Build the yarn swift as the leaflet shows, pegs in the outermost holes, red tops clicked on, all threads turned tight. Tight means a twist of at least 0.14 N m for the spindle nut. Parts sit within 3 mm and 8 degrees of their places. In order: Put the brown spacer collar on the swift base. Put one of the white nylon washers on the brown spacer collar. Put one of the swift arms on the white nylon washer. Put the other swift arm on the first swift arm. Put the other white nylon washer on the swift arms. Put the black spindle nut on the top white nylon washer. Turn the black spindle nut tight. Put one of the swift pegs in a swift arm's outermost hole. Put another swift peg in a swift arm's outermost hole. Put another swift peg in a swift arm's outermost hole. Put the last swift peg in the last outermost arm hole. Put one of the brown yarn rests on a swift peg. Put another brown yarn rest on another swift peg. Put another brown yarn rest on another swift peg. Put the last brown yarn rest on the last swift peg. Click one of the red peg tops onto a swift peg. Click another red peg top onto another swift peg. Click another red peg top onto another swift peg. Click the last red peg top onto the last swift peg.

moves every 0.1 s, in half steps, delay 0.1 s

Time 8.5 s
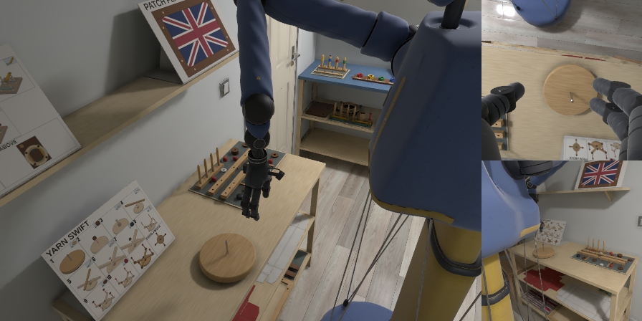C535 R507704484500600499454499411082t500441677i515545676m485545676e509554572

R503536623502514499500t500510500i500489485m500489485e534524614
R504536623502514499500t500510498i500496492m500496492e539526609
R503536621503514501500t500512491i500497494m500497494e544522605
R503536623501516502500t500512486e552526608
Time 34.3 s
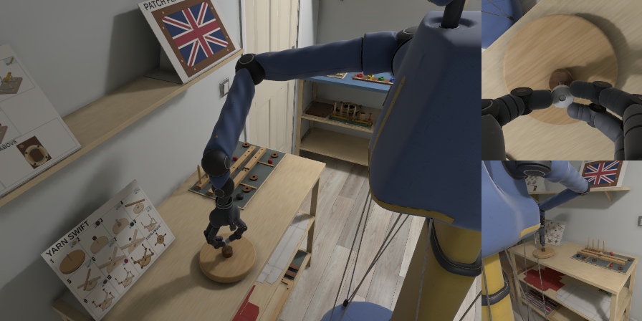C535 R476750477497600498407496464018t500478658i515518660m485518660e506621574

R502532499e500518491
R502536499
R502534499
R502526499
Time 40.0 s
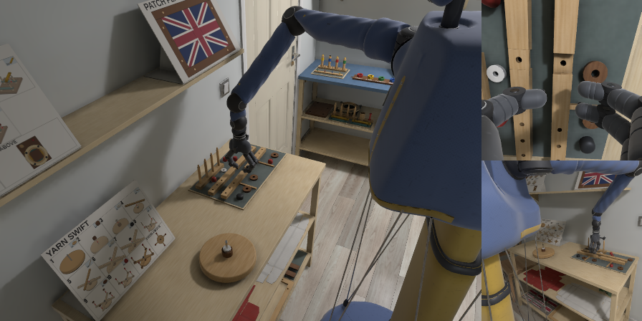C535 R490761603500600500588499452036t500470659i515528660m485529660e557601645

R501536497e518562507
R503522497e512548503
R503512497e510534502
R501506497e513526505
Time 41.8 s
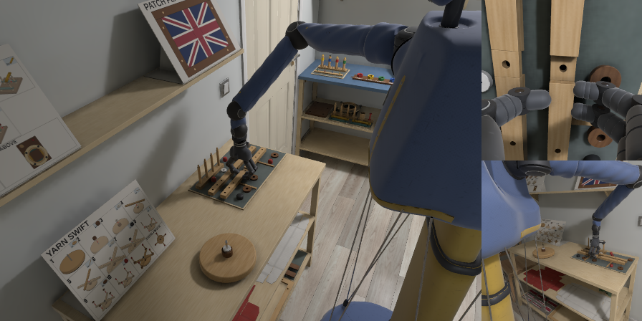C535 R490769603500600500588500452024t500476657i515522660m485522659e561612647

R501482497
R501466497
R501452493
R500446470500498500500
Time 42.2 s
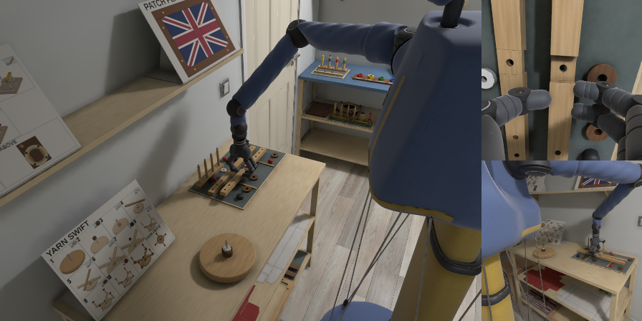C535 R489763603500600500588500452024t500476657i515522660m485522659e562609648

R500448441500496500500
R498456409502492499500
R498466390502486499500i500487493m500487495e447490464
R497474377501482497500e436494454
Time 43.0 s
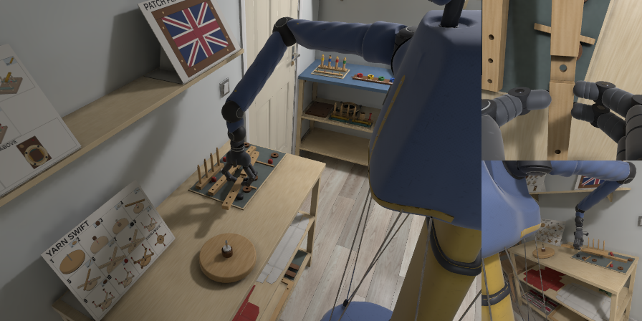C535 R488750558500600500596500473024t500476658i515522660m485522660e543605634

R498478376499476498500e429496428
R496480377502476499500
R496480375502476499500
R498480376500476500500
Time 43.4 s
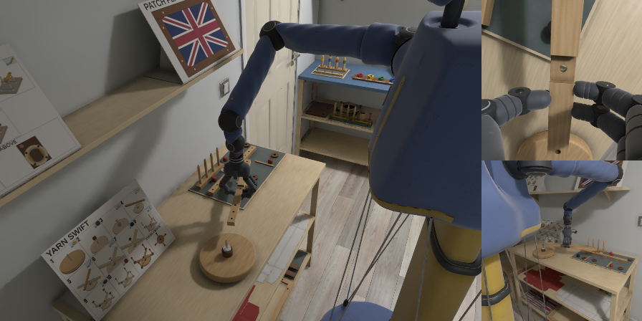C535 R487747535500600500599500488024t500476658i515522660m485522660e528605618

R498480376500474500500e442504418
R499482378500476500500e441500410
R498484374500476500500e442500403
R498486376500478500500e448502405
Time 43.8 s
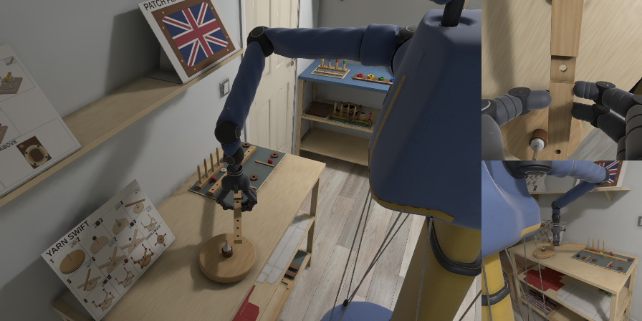C535 R486744510500600500600500506024t500476658i515522660m485522660e515605599

R496484375500478500500e451504399
R498490376500480500500e456508399
R497488379501482502500e460502399
R500496391501486502500e468510407
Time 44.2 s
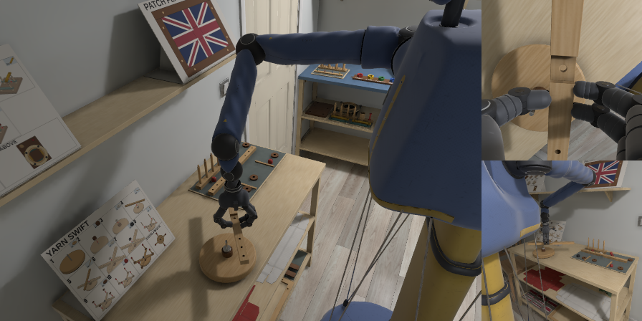C535 R485742485500600500598500520024t500476658i515522660m485522660e505605578

R499496409500490500500e477510423
R500502435498494501500e486512443
R502508460
R501506482
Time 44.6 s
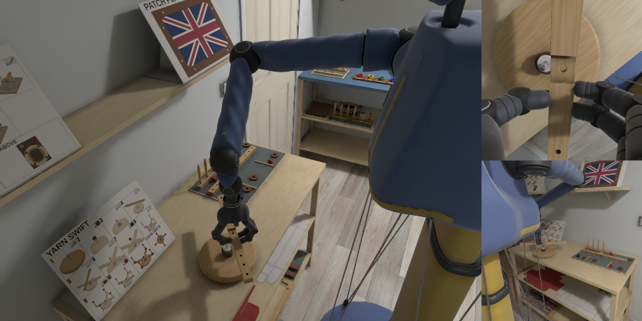C535 R485743470500600500597500525024t500476658i515522660m485522660e502607565

hold
hold
hold
R483498492505498502500
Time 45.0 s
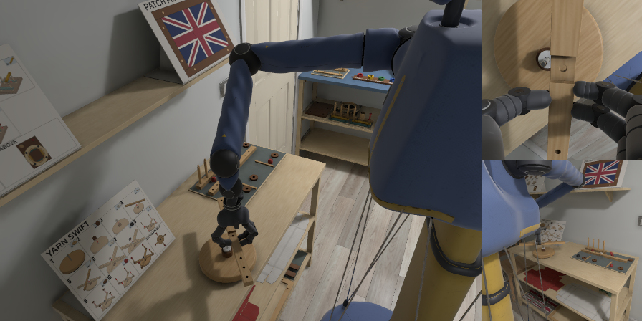C535 R485743470500600499597500525024t500476658i515522660m485522660e502608565

R468502488510498502500
R468502488
R480502494
R490500498
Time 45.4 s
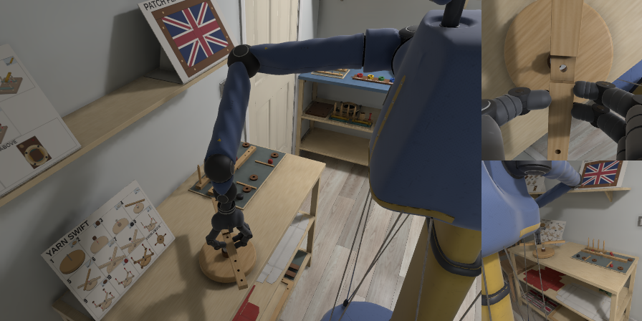C535 R479744468499600503597500526024t500476658i515522660m485522660e500607559

R497498499
hold
hold
R501500497t500513494i500486492m500487494
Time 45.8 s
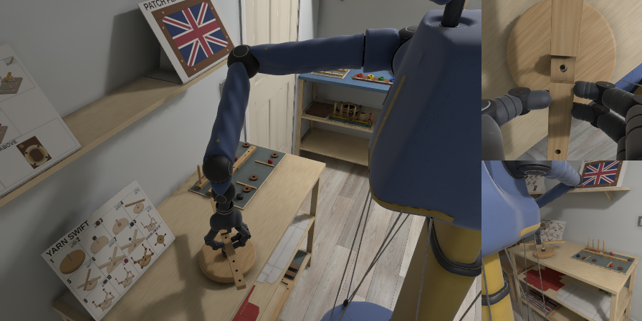C535 R478744469499600503597500526024t500476658i515522660m485522660e500607558

R500504496
R502508495
R502508495
R501508497
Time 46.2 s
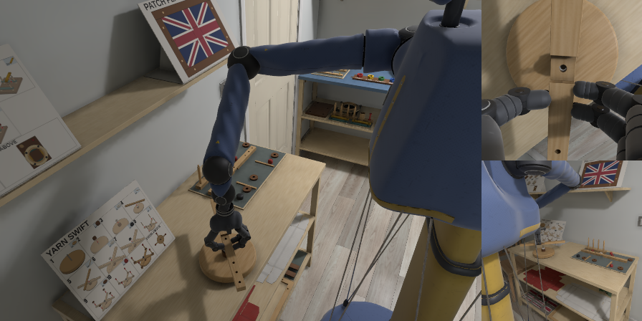C535 R478747468499600503597500526024t500476658i515522660m485522659e500609558

R502506499
R502504499
hold
hold
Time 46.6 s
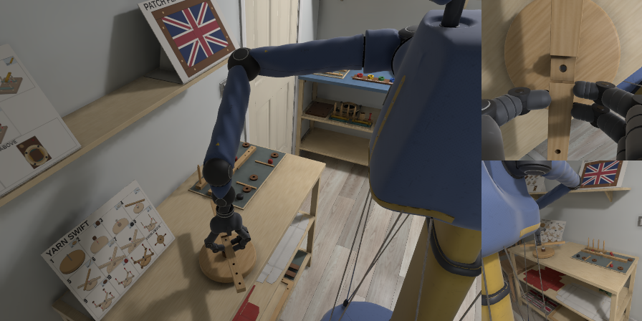C535 R478748468499600503597500526024t500476658i515522660m485522659e500610558

hold
R504506498
R504516498
R501524497
R501524497
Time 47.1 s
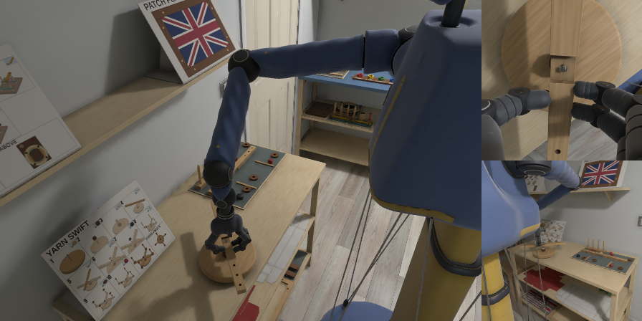C535 R478752468499600503597500526024t500476658i515522660m485522659e501612557

R501520497
R501514497
R501510497
R501506497
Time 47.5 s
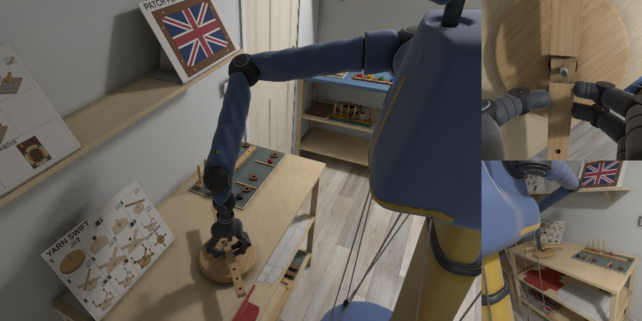C535 R478755468499600503597500526024t500476658i515522660m485522659e501615556

hold
hold
hold
R502498499t500507498i500493497m500493498
Rt500500499i500499500m500499500
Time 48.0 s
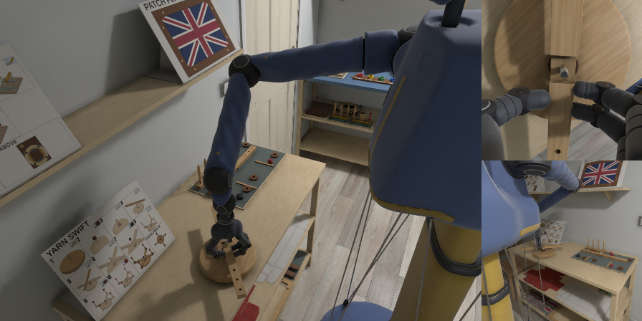C535 R478756468499600503597500526024t500476658i515522660m485522659e501615556

Rt500499500i500501500m500501500
Rt500498500i500503500m500503500
Rt500497500i500504500m500504500
Rt500495501i500506500m500505500
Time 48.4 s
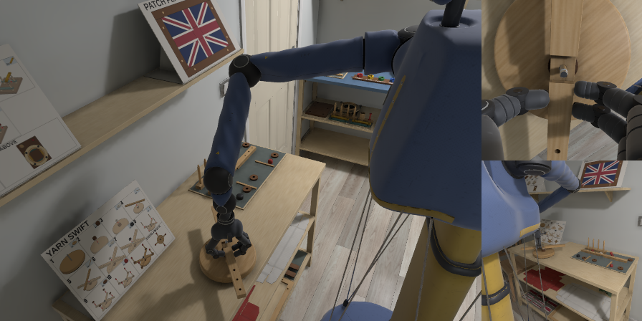C535 R478756468499600503597500526029t500473658i515524660m485524660e501615556

Rt500496500m500505500
Rt500498500i500503500m500503500
hold
hold
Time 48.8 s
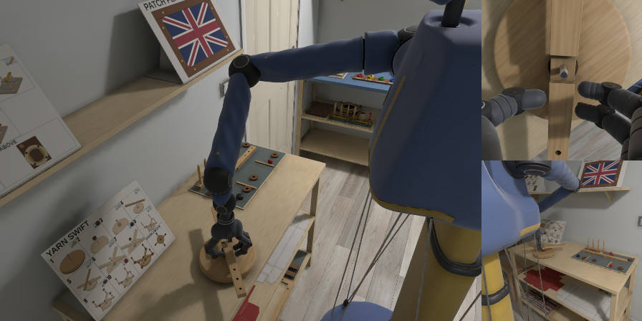C535 R478756468499600503597500526038t500469658i515529660m485529660e501615556

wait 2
Rt500498503i500502502m500502502
Rt500486513i500515512m500515512
Rt500465520i500538519m500538519
Rt500448516i500548516m500548516
Rt500455507i500541507m500542507
Rt500477500i500523500
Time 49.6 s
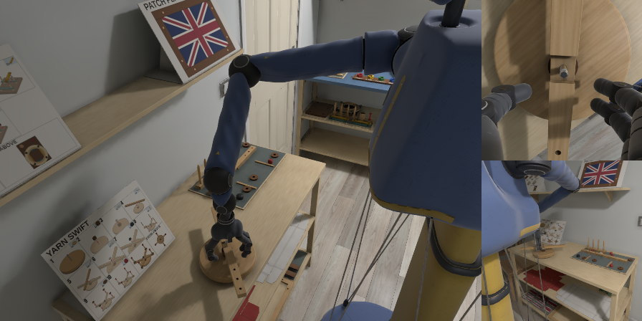C535 R478756468499600503597500526134t500420679i515576680m485576680e501615556

Rt500488497i500514498m500514498
hold
Rm500505499
hold
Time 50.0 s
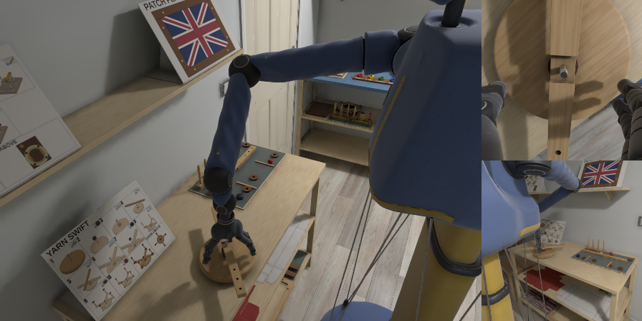C535 R478756468499600503597500526152t500409677i515590678m485589678e501615556

R501488497
R501470497
R503446501
R506426508e496450517
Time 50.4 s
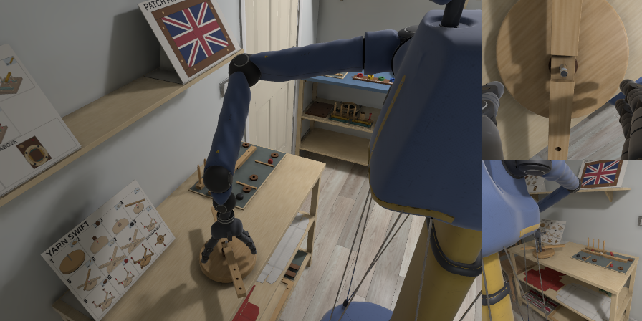C535 R478752468499600503597500526152t500408676i515590678m485591678e501612558

R512428538500504500500t500509500i500492500m500491500e503448542
R524450581500508500500t500513500i500488500m500488500e516462582
R533468615499512498500t500512500i500489500m500488500e530476613
R534478627499516498500t500510500i500490500m500489500e539480623
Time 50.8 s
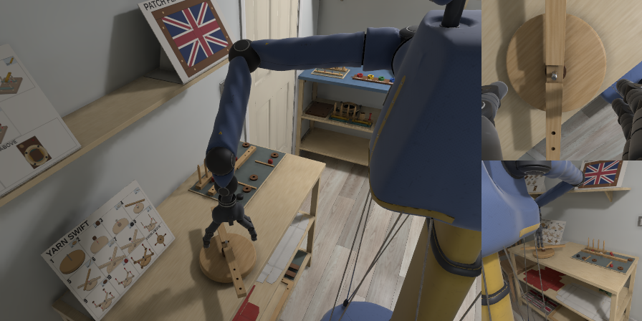C535 R482740480498600504597501522141t500418677i515581679m485581678e504602574

R531482626499518498500t500507500i500489500m500489500
R529488627499518498500t500506500i500489500m500489500
R525488627499520498500t500506500i500489500m500489500
R525492627500522500500t500506500i500489500m500489500e565490614
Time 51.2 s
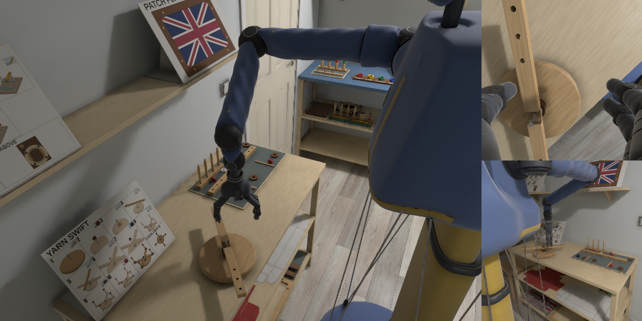C535 R488736507499600502600501510119t500427677i515568678m485568678e515599600

R522494626500524500500t500507500i500489500m500488500e570490609
R517496628500524500500t500508500i500489500m500488500e573492603
R515502629499524498500t500509500i500489500m500488500e580498603
R510500629500524500500t500509500i500489500m500488500e579492592
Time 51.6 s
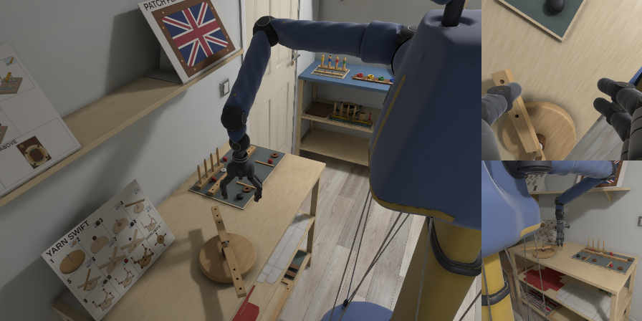C535 R492736537499600501600501490094t500437677i515554678m485553678e531597622

R506504628500524500500t500509500i500489500m500488500
R501508628500524500500t500509500i500488500m500488500
R496512626500524500500t500509500i500488500m500488500
R490516627500524500500t500510500i500488500m500488500e569502557
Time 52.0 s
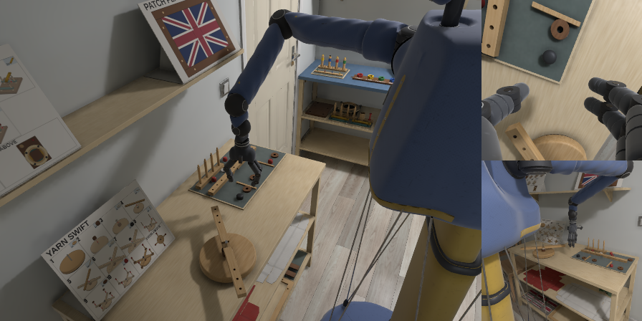C535 R493738565499600501596501473070t500447677i515541678m485539678e548597639

R484522623500522500500t500512500i500488500m500494500
R475526622500520500500t500512500i500494500m500494500
R465532616500520500500t500512500i500495500m500496500
R455538611501518502500t500512500
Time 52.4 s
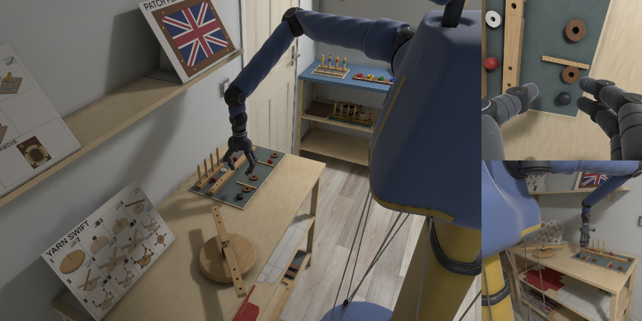C535 R487744591500600500591500459047t500461677i515531678m485531678e559599647

R452542595501514502500t500504499i500494499m500496499e505524502
R452538575501512502500t500503500i500499500m500499500e490522491
R459530551501508502500t500504499i500497499m500497499
R470520531501504502500t500510497i500494498m500493498
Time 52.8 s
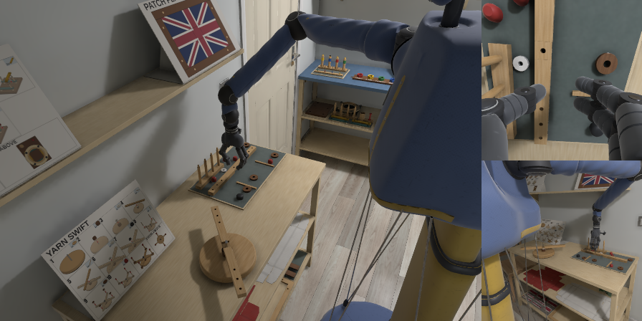C535 R479752607501600499587499451039t500467677i515527678m485528678e558603646

R485510515t500501500i500500499m500499500
R493500505t500500501i500503501m500502501
R499498498
Ri500503501
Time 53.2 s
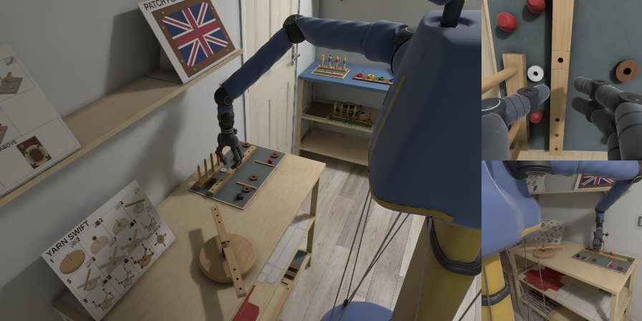C535 R475755611500600499587500450034t500470676i515527678m485526678e557605645

hold
Rm500501500
R501500497
R503518497
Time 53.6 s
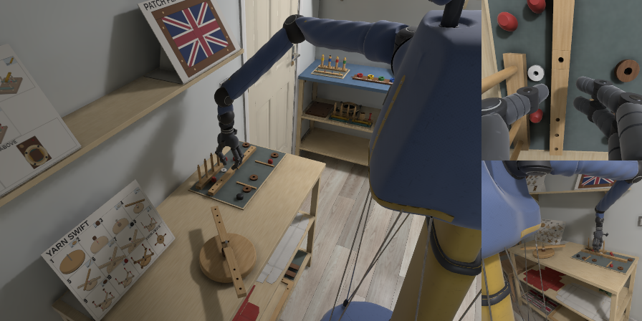C535 R475755610500600500587500450036t500470677i515529678m485528678e557605645

R502536495
R502540495
R500530496
R501520497
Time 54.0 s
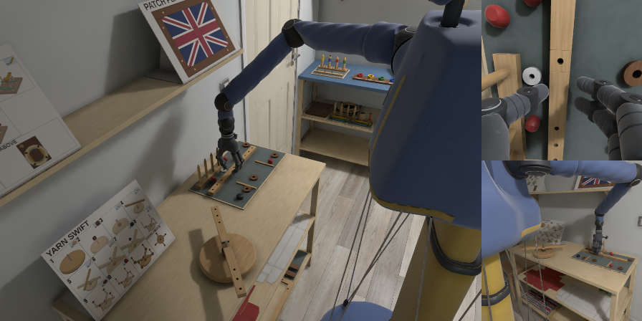C535 R475763610500600500587500450036t500470677i515529678m485528678e556610643

R504514498
R502506499
hold
R503498497
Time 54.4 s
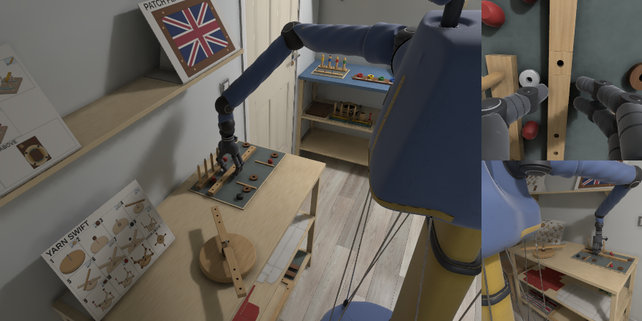C535 R475765610500600500587500450036t500470677i515529678m485528678e555611643

R507498495
R514498492
R517496488
R519496488
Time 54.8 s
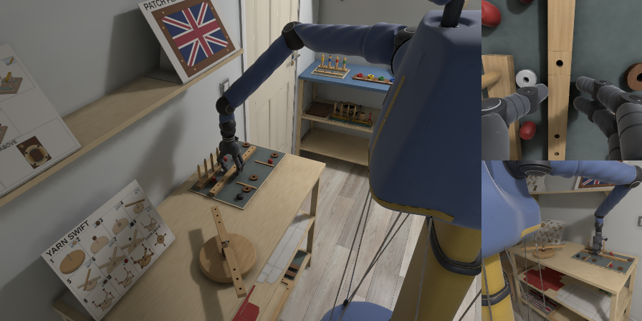C535 R478765609500600500587500450036t500470677i515529678m485528678e557611644

R517496488
R513498490t500500499
R508496492
R503488497
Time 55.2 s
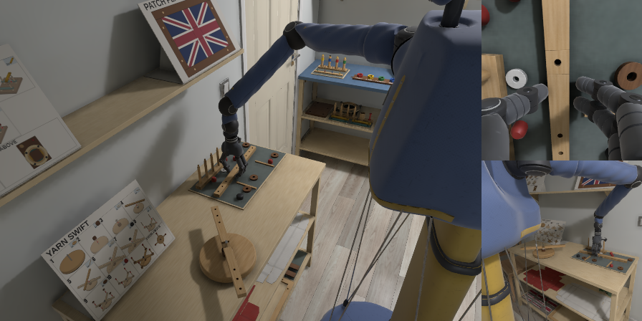C535 R480765607500600500587500450037t500469676i515529678m485528678e558611645

R497476499t500501500e495486498
R495462498
R494454496t500498501i500502500m500502500
R496460495500492500500
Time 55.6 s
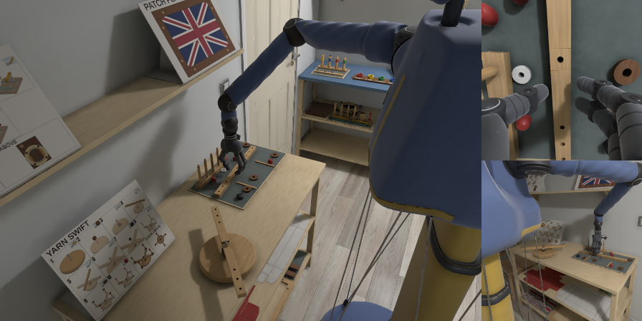C535 R479759607500600500587500450037t500470676i515529678m485529678e558607645

R492468497500484500500t500498500
R495482498
hold
hold
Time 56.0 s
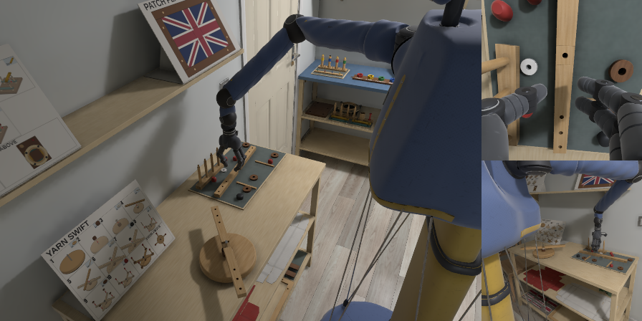C535 R477755607500600500590500457040t500468677i515531678m485530678e558604645

R504518498502498499500
R505538498
R505546498
R501538497
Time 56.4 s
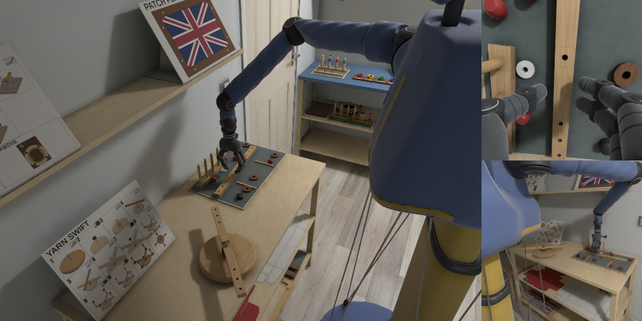C535 R478763607500600500590500457040t500468676i515531678m485530678e556608644

R501528497
R503518497
R502508499
R502502499t500504500i500495500m500495500
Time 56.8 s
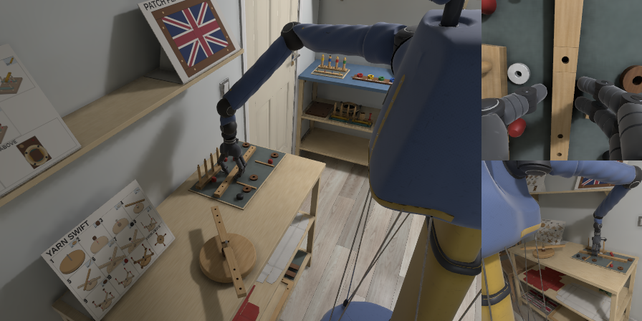C535 R478767607500600500590500457040t500468676i515531678m485530678e555612643

Rt500505500
Ri500495500m500495500
Rt500505500i500495500m500494500
Rt500505500i500495500m500500499
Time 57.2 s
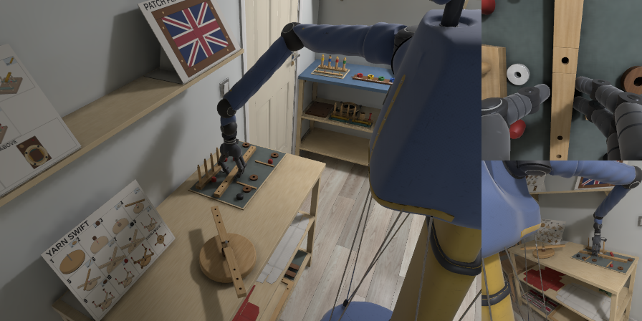C535 R478767607500600500590500457030t500473676i515526678m485525678e555612643

Ri500494500m500501500
Rt500504499i500496499m500496499
Rt500513495i500489496m500487497
Rt500522491i500482493m500480494
